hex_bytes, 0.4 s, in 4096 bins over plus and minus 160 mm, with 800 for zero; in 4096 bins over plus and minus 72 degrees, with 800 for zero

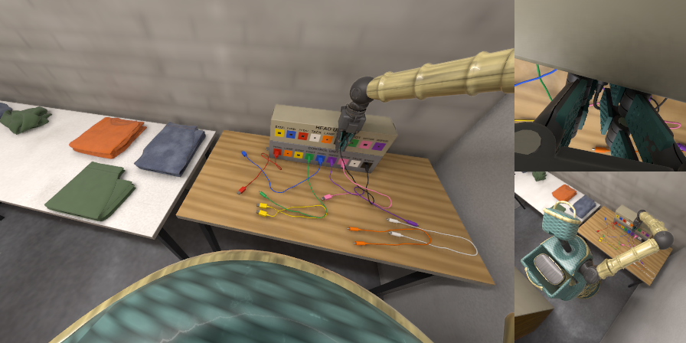R 357 520 607, 0 100 -1, 97 -1 -23, 12. Base. Camera 702, 0 75 66, 100 0 0

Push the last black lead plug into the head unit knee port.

7A07FC80A8037F17F8FFF800800800
